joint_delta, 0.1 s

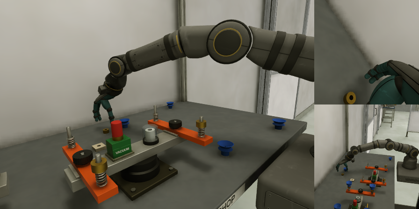R joints -26 63 -4 40 -5 40 13, 668 266 50, -1 0 -100, 97 24 -1, 68, tips 13 -1 104, 18 80 106, 3 80 105. Torso joints 519. Base. Camera 58 506 247, 76 -61 -23, -63 -77 -6

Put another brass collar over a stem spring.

R496516497513498471508482t500512500i500491500m500490500
